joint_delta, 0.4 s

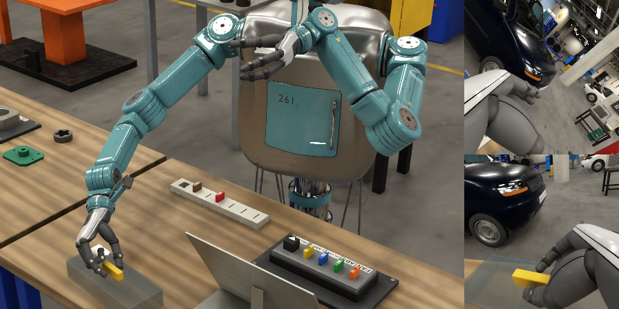R joints 56 33 -50 54 71 -26 42, 705 -258 62, 31 67 -67, 91 -41 0, 13, tips 15 27 124, 15 67 125, 6 43 74. L joints 82 9 -47 125 18 -99 143, 481 -43 502, 51 -85 -10, -84 -52 15, 96, tips 15 12 123, 21 -106 124, 4 -106 125. Torso joints 338. Base. Camera 1811 451 1035, -82 -32 -47, -36 93 0

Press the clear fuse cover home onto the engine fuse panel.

R500500500500500500500491t500508500i500495500m500500500 B500500500
